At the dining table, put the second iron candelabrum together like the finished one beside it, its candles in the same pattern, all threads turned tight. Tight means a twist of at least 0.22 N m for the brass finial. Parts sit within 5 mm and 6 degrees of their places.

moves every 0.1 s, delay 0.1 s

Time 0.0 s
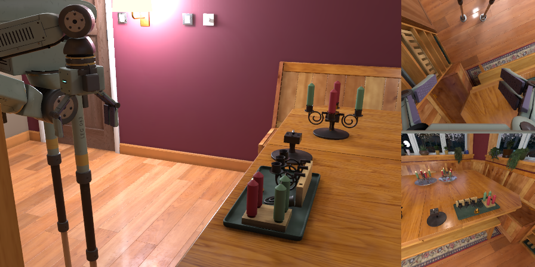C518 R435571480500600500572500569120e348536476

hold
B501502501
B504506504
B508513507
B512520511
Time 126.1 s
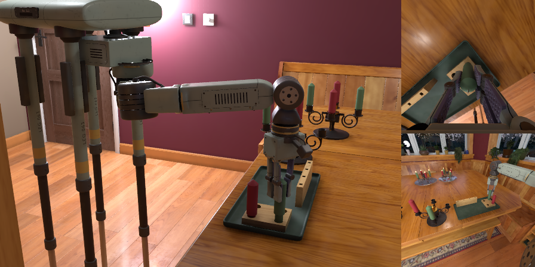C518 R550606483500600500412500453025e462557502

R512472524
R519475538
R522482545
R525486551
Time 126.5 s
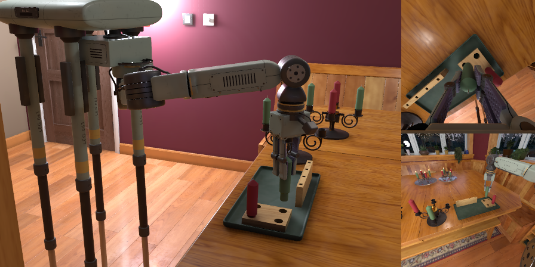C518 R557598497500600499412499453025e468551504

R524489550
R525489551e526497510
R525490551e529496512
R526490552
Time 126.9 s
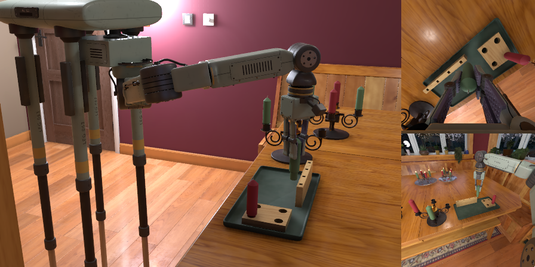C518 R567593517499600499412499453025e479548509

R526489552
R525489551
R524490549
R525490550
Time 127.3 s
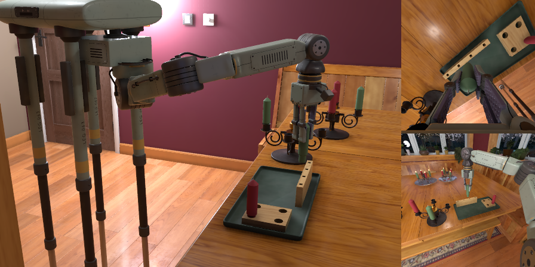C518 R578589539499600500412499453025e492545517

R525490551
R525490551
R524490550
R525489551
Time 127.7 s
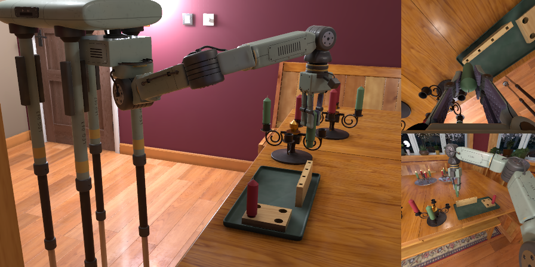C518 R589584563499600500412499453025e506542529

R525489550
R526489551
R525490551
R524491549
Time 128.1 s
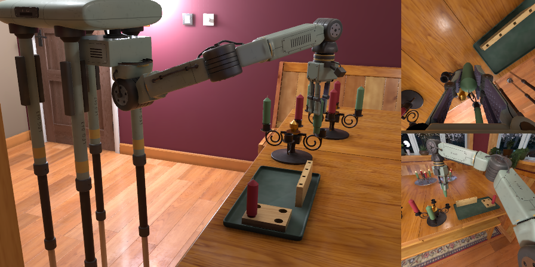C518 R600580584499600500412499453025e519540546

R523493548
R520499540
R515505530
R509511517
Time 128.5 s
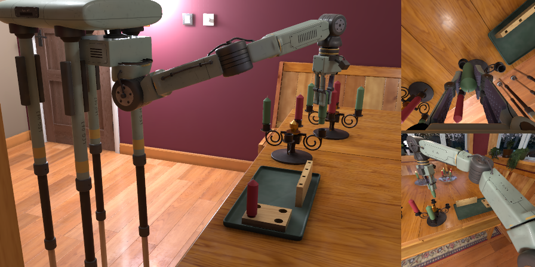C518 R607579598499600500412499453025e527541564

R504512507
R501508501
R500503500
hold
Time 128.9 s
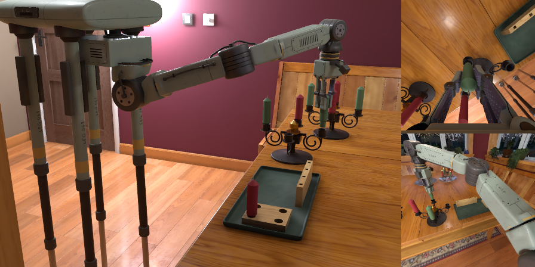C518 R608583600500600500412500453025e528543565

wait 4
R500501499
R500503498
R501505498
R501506498500496500500
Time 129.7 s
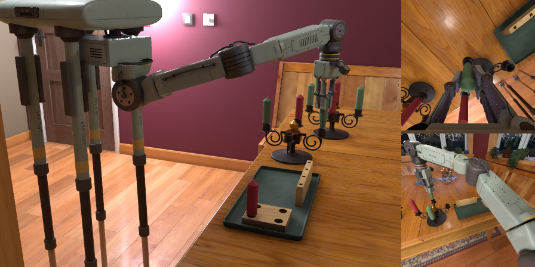C518 R608584599500600500412500453025e528543564

R500506499500490500500
R500506500500485500500
R500506501500482500500
R500506501500484500500
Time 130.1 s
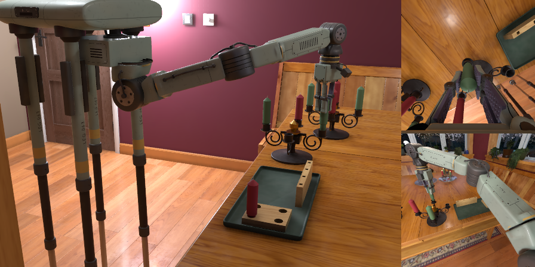C518 R608586599500600500423499437025e528544563

R500506500500490500500
R500506500
R500505500
R500506500
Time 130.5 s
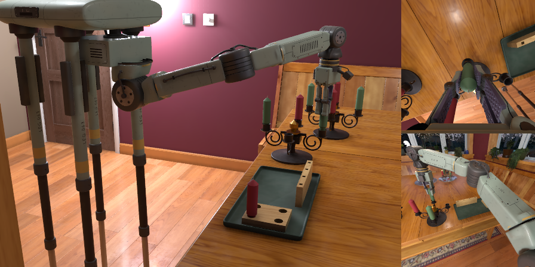C518 R608589599500600500428499430025e528546563

R500505499
R500504499
hold
hold
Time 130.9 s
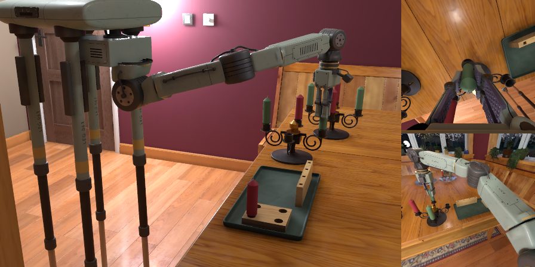C518 R608591599500600500428500430025e528546562

hold
hold
R500500500500500500518
hold
hold
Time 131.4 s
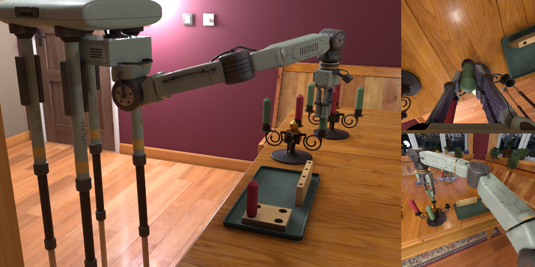C518 R608591599499600500428500430032e528546562

hold
hold
hold
hold
hold
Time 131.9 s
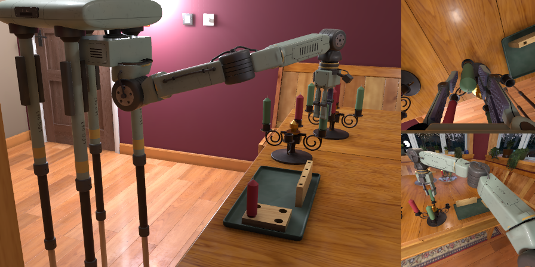C518 R608591599499600500428500430044e528546562

R500497500
R500489500
R500480500
R500472500
R499468499
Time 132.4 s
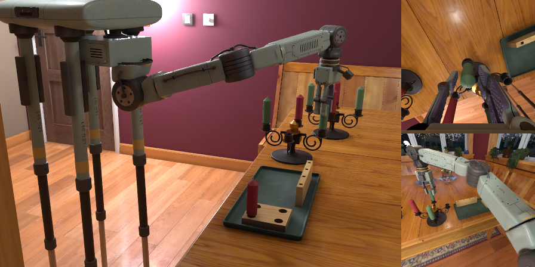C518 R608585599499600500428500430044e528543564

R496464495
R490467485
R481476471
R473489459
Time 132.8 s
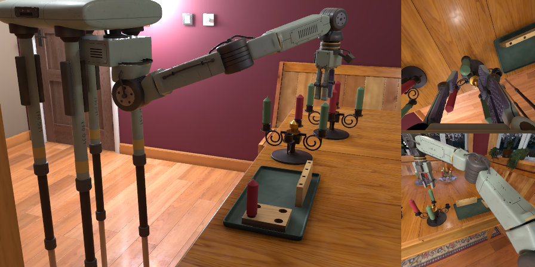C518 R605571595500600500428500430044e524537561

R470498455500499500500e474499446
R469504454
R469508454500499501500
R469510454500499501500
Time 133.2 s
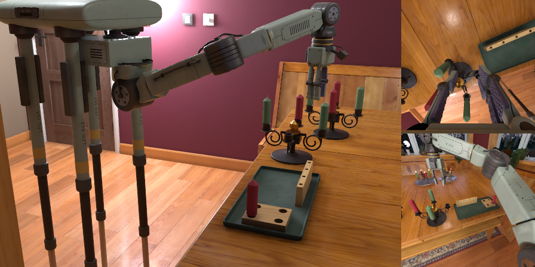C518 R593571576500600499429500430044e512537539

R470511455
R470512454501499501500
R470512455
R469513454500499501500
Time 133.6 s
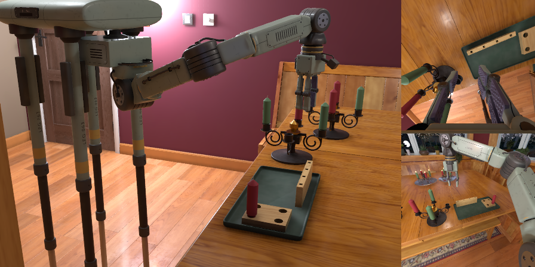C518 R580575558500600500430500429044e497539523

R469511456
R470511456500499500500
R470512454500499500500
R470512454e464513478
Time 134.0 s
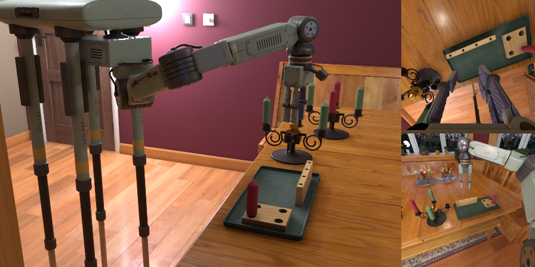C518 R567580539501600500431500428044e481542512

R470511456500499501500
R469512454500499501500
R470512455e461498490
R470512456500499500500e462494493
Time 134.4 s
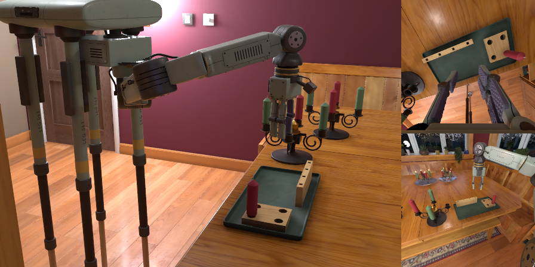C518 R554585520500600500432500427044e466546505

R469511455e464500493
R471511456500499501500e470509493
R471513456
R475514463499499500500
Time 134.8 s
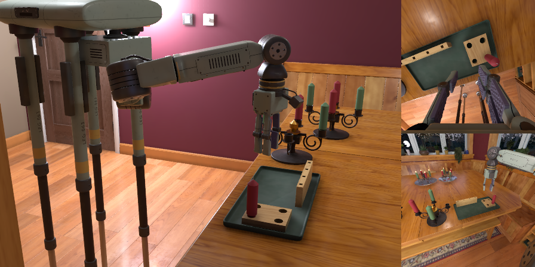C518 R540591499500600501433500426044e452548502

R480514471
R486515479
R492514488
R497510495
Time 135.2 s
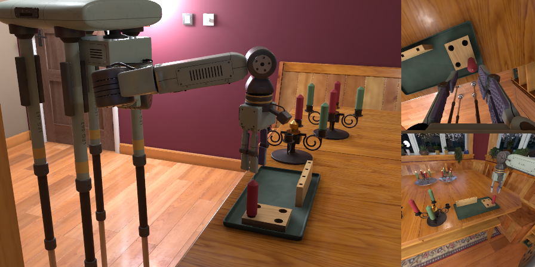C518 R534596490500600500433500425044e445551501

R499505499
hold
hold
hold
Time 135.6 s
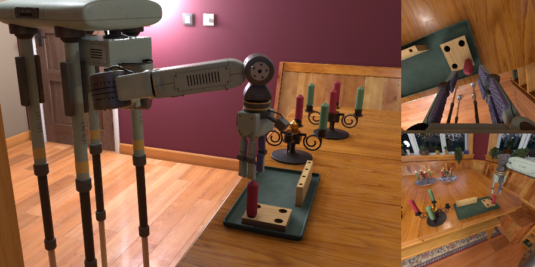C518 R533598489500600499433500425044e445552501

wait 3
R500506500
R500513499
R499521499
R499525499
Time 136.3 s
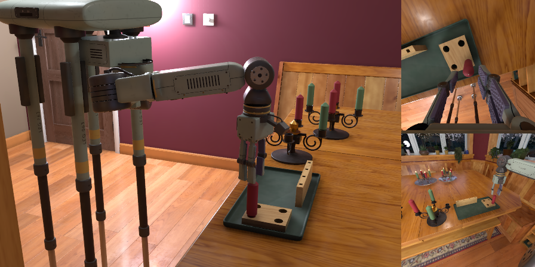C518 R533603489500600499434499425044e445554501

R500526500
R500524500
R500519500
R500512500
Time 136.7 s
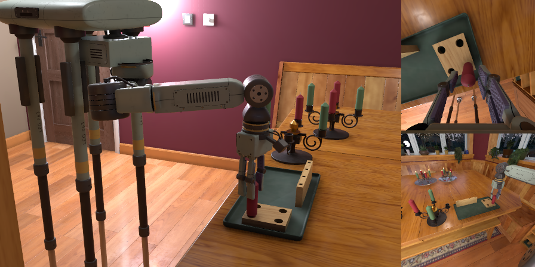C518 R533612489500600500434500425044e444559500

R500506500
hold
hold
R500500500501500500477
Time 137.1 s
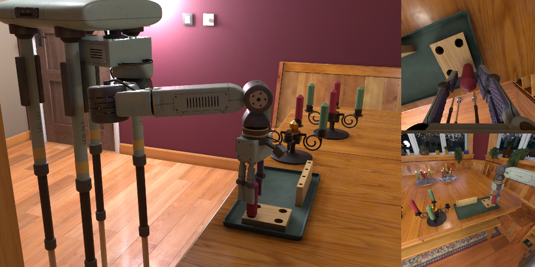C518 R533614489500600499433500425044e444560500

hold
R500500500500500500500
hold
hold
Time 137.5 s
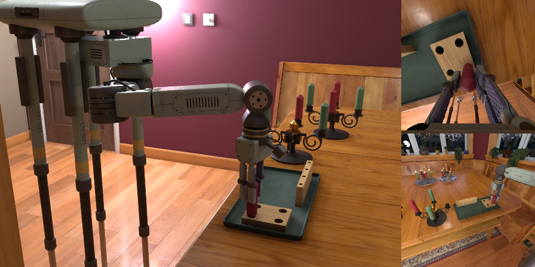C518 R533614489500600500433500425026e444560500

hold
hold
hold
R500500500500500500490
hold
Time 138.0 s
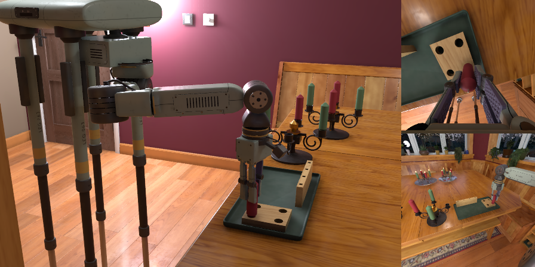C518 R533614489500600500433500425026e444560500

hold
hold
hold
R500495500
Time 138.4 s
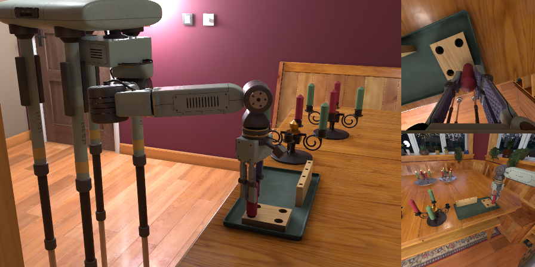C518 R533614489500600500433500425025e444560500

R500490500
R500483500
R501477502
R505472511
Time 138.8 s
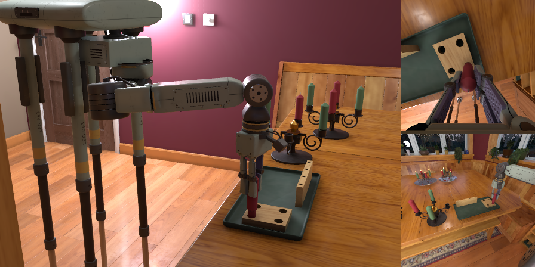C518 R534606490500600500433500425025e444556500

R510470524
R516474538
R520480546
R522485549
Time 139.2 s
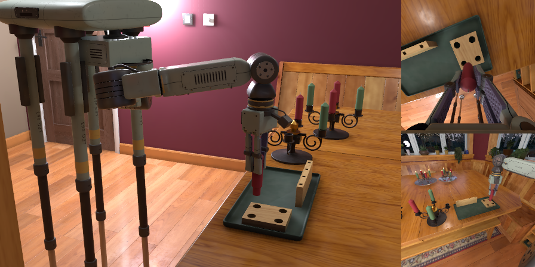C518 R539597503500600499433500425025e450550502

R522487550e529491505
R522488551e530492506
R522488550e530490508
R522487551e532489510
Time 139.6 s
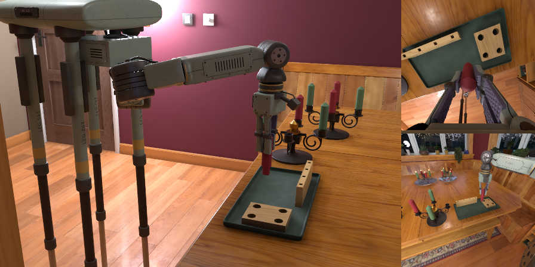C518 R549592524500600500433499425025e462546504

R522487551e534489512
R522488551e535490514
R522488551
R522488550
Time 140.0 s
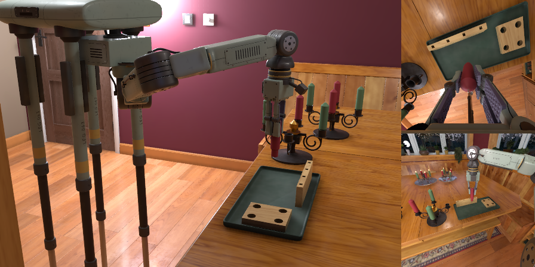C518 R558586546500600500433500425025e477541510

R522488549
R521488550
R521487550
R522488550
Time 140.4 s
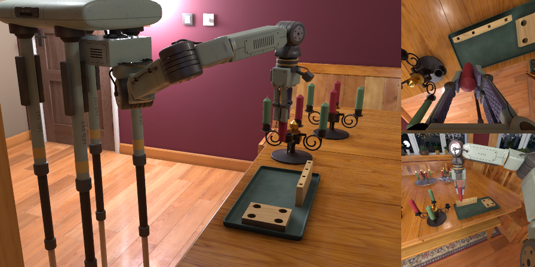C518 R567581566500600500433500425025e491536520

R521491548
R518498541
R513504530
R508510518
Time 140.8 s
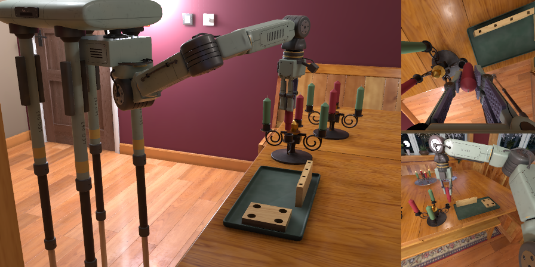C518 R575580584500600500433499425025e503534531

R503512507
R500508501
hold
hold
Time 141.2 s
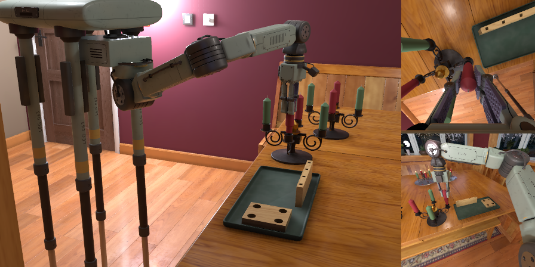C518 R576583585500600500433500425025e504535531

hold
R500500500
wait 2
R500501500
R501503500
R501505500500498500500
R501506500500492500500
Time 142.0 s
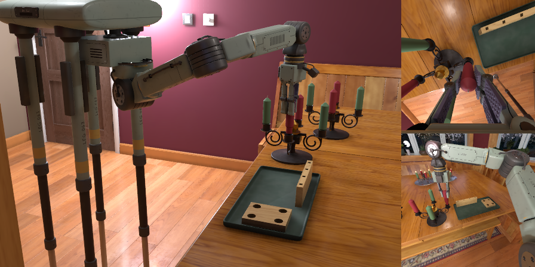C518 R576584585500600500434500425025e505536531

R500506500500487500500
R500506500500483500500
R500506500500482500500
R500506500500487500500
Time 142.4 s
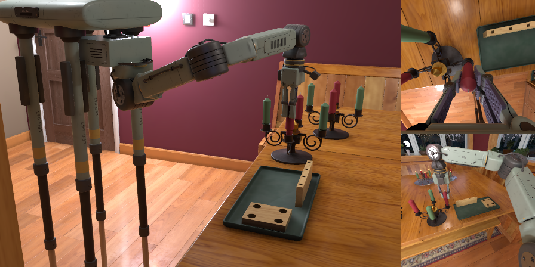C518 R576587585500600500453500412025e505539530

R500505500
R500505500
R500506500
R500506500
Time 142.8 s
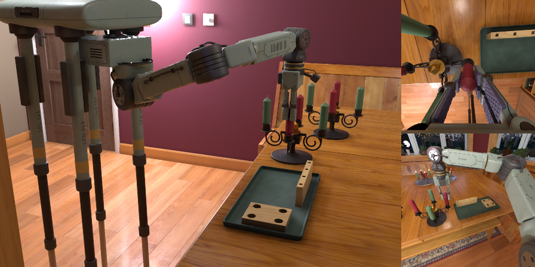C518 R576590585500600500457500410025e506540530

R500505499
hold
hold
R500500500500500500518
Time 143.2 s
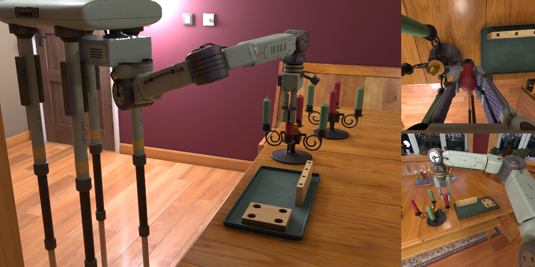C518 R576591585500600500457500410025e506541529

hold
hold
hold
hold
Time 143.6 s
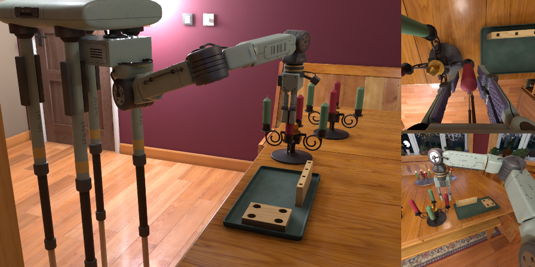C518 R576591585500600500457500410044e506541529

hold
hold
hold
R500500500500500500522
R500495500
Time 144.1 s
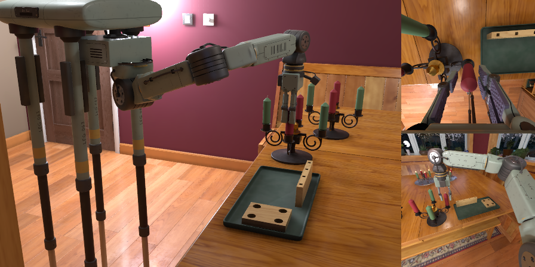C518 R576591585500600500457500410045e506541529

R500487500500500500540
R500478500500500500536
R500472500500500500540e501491506
R497466500500500500540
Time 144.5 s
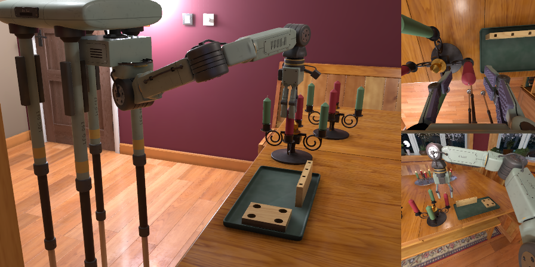C518 R576583585500600500456500410076e505538531

R492461499500500500540
R480461497500500500535
R466465495
R459474494
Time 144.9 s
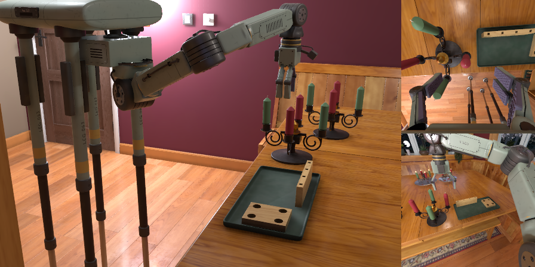C518 R568567584500600500457501410111e499530530

R461483494
R469490496
R479496497
R488499498
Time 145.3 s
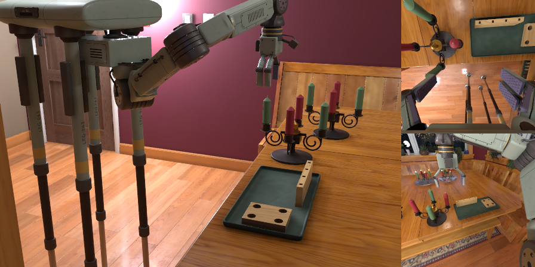C518 R555562582501600500457501410120e490527525

hold
hold
hold
hold
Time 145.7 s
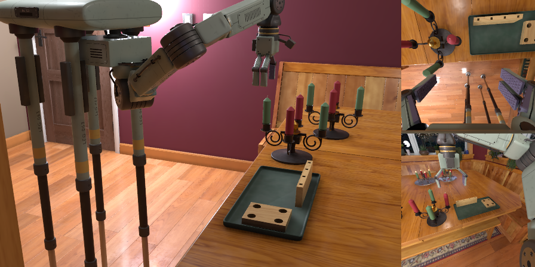C518 R554562582500600500457500410120e489527524

hold
hold
hold
hold
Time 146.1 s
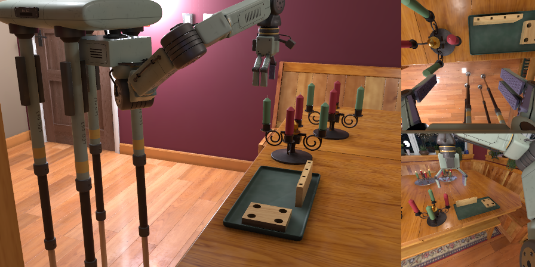C518 R554562582500600500457500410120e489527524

hold
hold
hold
hold
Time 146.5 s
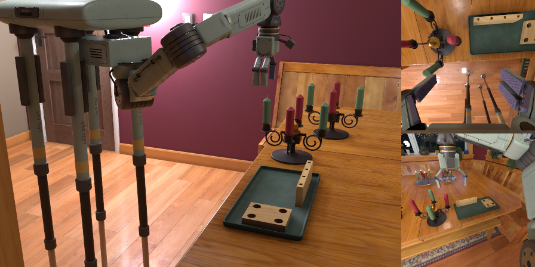C518 R554562582500600500457500410120e489527524

done
